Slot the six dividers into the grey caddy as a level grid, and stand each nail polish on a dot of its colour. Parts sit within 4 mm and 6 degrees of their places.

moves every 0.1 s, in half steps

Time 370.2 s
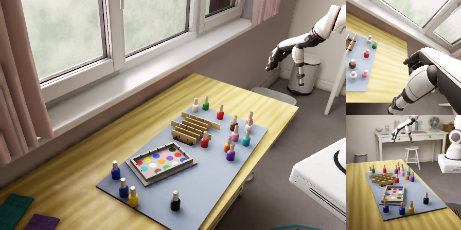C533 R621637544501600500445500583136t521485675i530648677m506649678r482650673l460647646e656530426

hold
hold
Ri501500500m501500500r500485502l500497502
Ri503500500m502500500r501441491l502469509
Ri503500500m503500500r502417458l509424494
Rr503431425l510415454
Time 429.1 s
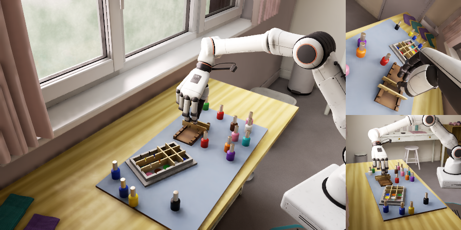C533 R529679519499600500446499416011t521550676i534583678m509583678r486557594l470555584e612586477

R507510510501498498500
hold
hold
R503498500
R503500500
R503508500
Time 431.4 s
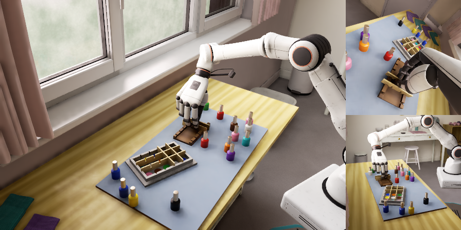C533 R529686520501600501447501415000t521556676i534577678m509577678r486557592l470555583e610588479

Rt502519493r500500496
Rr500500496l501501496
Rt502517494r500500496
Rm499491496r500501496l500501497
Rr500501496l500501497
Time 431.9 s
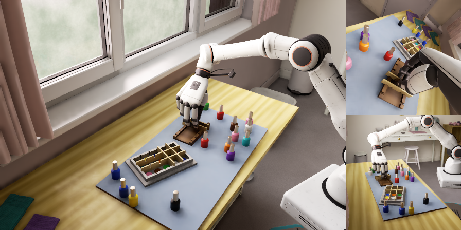C533 R529686520501600501447501415000t521557676i533577677m509577677r486557586l470557577e610588479

hold
Rr499501496l500501497
hold
R501494498
R501480498r500502498l500501498
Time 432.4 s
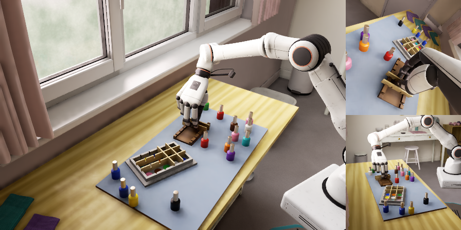C533 R529686520501600501447501415000t521557676i533577677m508577677r486558581l469559573e610588479

R499464494
R487452475499506502500
R469450449499512502500
R454462425499516502500
R447478414499518502500
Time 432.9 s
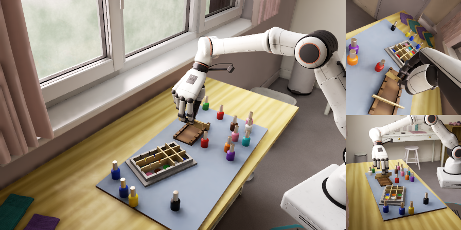C533 R523675510500600500441500419000t521557676i533577677m508577677r486560580l469559572e611583472

R443488409496520502500
R445492408495522504500
R445496408496520505500
R443498409498520503500
R443500409498520503500
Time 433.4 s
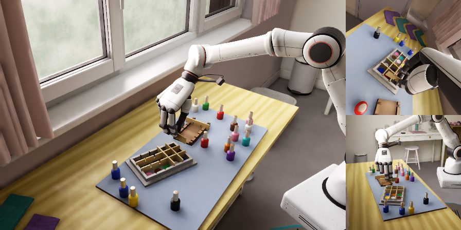C533 R506674485499600497427498432000t521557676i533577677m508577677r486560580l469559572e611577460

R445500410496520505500
R450502420496518505500
R458504433498516503500
R471506453499512504500
R483506470499508504500
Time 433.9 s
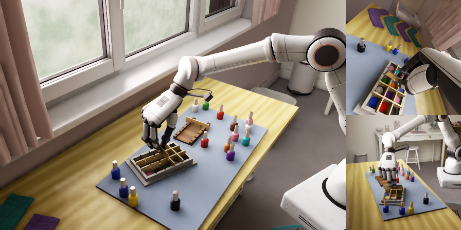C533 R493675466498600495417496444000t521557676i533577677m508577677r486560580l469559572e609576452

R492504487
hold
hold
R503498500
hold
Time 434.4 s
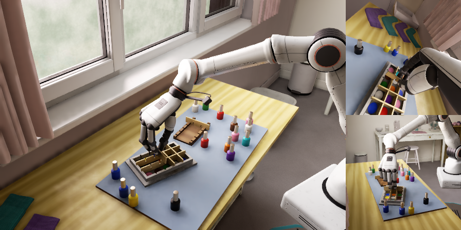C533 R492676464496600495416494445000t521557676i533577677m508577677r486560580l469559572e609576452

R501502498501498498500
R501508498
R501510496500498497500
R501508498
R500508500
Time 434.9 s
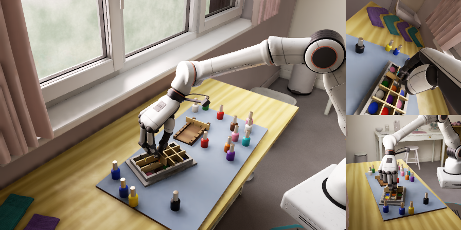C533 R492678464498600495417496444000t521557676i533577677m508577677r486560580l469559572e607577452

R503508500500500500500
R503510500
R501508498498500499500
R500508500
R502506501
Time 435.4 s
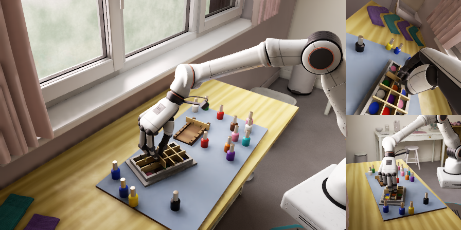C533 R492681464499600494417496444000t521557676i533577677m508577677r486560580l469559572e606578453

R502506501
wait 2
R503500500
R503498500
R506494499501500498500
R504494501500498497500
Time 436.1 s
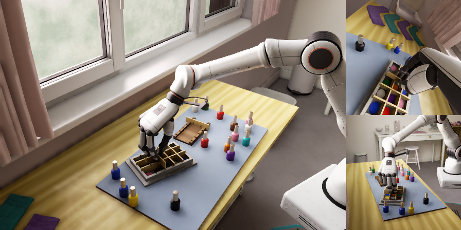C533 R492682464500600495417497444000t521557676i533577677m508577677r486560580l469559572e606578453

R502496501497498498500
R502502501
hold
R503502500
hold
hold
